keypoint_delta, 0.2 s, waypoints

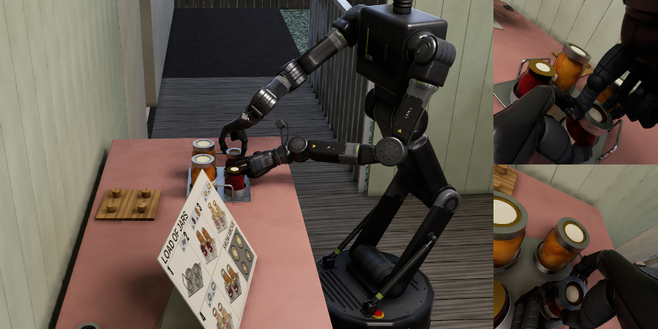R -37 932 1988, 0 100 -1, -87 1 49, 49, tips 14 12 124, 24 76 125, 6 77 126, -10 43 56, -22 42 51. L -26 976 1982, -74 41 53, 58 0 81, 55, tips 15 -11 124, 24 -82 126, 6 -81 125, -10 -43 56, -22 -42 51. Base. Camera 1026, 0 44 90, 100 -1 0

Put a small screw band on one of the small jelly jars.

R501502499481500502521499505t503533493i498484497m500484496r500500500l501499501 L500500499491501489508501513t504460489i498523496m500521494r500500500l500500500 B500500500
